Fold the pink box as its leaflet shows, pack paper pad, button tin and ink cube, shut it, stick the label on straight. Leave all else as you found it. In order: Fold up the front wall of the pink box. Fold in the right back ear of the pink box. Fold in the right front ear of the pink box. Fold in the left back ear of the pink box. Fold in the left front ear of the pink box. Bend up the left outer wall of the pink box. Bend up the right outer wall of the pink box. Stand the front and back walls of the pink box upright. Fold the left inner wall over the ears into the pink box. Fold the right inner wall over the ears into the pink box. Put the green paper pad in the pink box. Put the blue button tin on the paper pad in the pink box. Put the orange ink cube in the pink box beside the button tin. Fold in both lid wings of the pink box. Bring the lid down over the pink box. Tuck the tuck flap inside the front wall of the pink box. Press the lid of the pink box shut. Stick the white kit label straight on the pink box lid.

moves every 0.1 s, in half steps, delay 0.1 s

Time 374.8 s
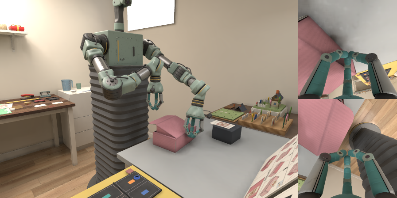C513 R510568495501600501425500566005t500489647i509505647m491505647e457532455 L554593457479595477576500434000t500510643i507499643m496499643e552523539

Lt500490494i485507490m515509489
Lt500496498i493503496m507505495
Lt500503501i501498501m499500501
Lt500504501i503498501m498499501
Li502498501
Lt500496498i495502497m505503496
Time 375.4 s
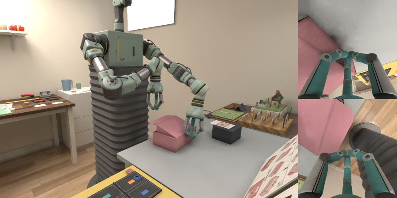C513 R510568495501600501425500566005t500489647i509505647m491505647e457532455 L554593457479595477576500434002t500512644i509499644m495498644e552523539

Lt500485492i482509487m518510486
Lt500477486i473514478m526515476
Lt500483489i479511483m522513481
Lt500490494i486507490m514509489
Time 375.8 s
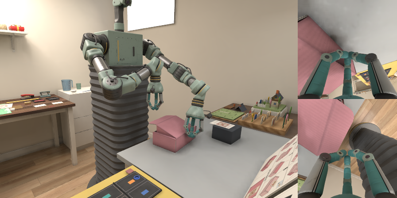C513 R510568495501600501425500566005t500489647i509505647m491505647e457532455 L554593457479595477576500434000t500509643i507500642m497499642e552523539

Lt500496498i494502497m506505496
Lt500503501i502498502m498500501
Lt500504501i503497502m497499501
Lm498500501
Lt500495498i495502497m505504497
Lt500484492i482509487m518510487
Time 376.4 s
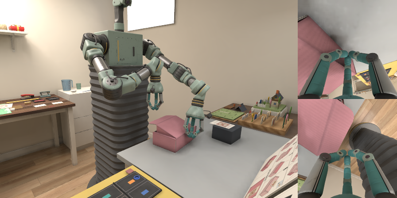C513 R510568495501600501425500566005t500489647i509505647m491505647e457532455 L554593457479595477576500434004t500513644i510498644m494498644e552523539

Lt500477486i474514477m526515476
Lt500481488i477512481m523513479
Lt500488493i485508489m516509487
Lt500495497i492504496m509505494
Lt500501500i500499501m501500500
Lt500504501i504497502m497498502
